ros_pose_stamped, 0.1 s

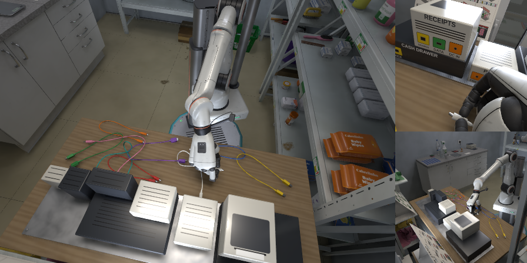R 544 -147 43, 9 38 -92, 90 -42 -9, 0, tips 25 58 153, 26 83 155, 9 64 89, -15 61 80, -31 59 72. Base. Camera 844 -350 810, -54 18 -82, 23 97 5
pose: {position: {x: 0.5438, y: -0.1473, z: 0.0426}, orientation: {x: -0.832, y: -0.518, z: -0.142, w: 0.141}}
gripper: {position: 0.0000}
thumb: {thumb_x: 0.0247, thumb_y: 0.0578, thumb_z: 0.1533}
index: {index_x: 0.0256, index_y: 0.0833, index_z: 0.1554}
middle: {middle_x: 0.0091, middle_y: 0.0638, middle_z: 0.0891}
ring: {ring_x: -0.0146, ring_y: 0.0605, ring_z: 0.0796}
little: {little_x: -0.0312, little_y: 0.0595, little_z: 0.0723}
base: {forward: 0.0000, left: 0.0000, turn_left: 0.000}

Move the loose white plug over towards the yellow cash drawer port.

pose: {position: {x: 0.5610, y: -0.1182, z: 0.0480}, orientation: {x: -0.854, y: -0.479, z: -0.110, w: 0.168}}
gripper: {position: 0.0004}
thumb: {thumb_x: 0.0267, thumb_y: 0.0698, thumb_z: 0.1471}
index: {index_x: 0.0276, index_y: 0.0720, index_z: 0.1496}
middle: {middle_x: 0.0092, middle_y: 0.0639, middle_z: 0.0891}
ring: {ring_x: -0.0143, ring_y: 0.0607, ring_z: 0.0792}
little: {little_x: -0.0304, little_y: 0.0591, little_z: 0.0723}
base: {forward: -0.0001, left: -0.0002, turn_left: 0.000}
